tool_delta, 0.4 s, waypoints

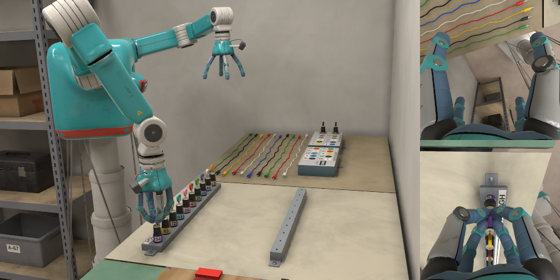R -149 422 1002, -1 100 -1, -45 1 90, 6, tips 0 -10 122, 10 0 122, 0 10 121, -9 0 121. L 46 156 1713, 0 100 0, 13 0 -99, 126, tips 0 73 123, 73 0 123, 0 -73 123, -73 0 123. Base. Camera 498, -1 23 97, 100 5 0

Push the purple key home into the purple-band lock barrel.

R500500514499500500494t500509495i487500493m500487493r513500493 L501502500500500500500 B500500500
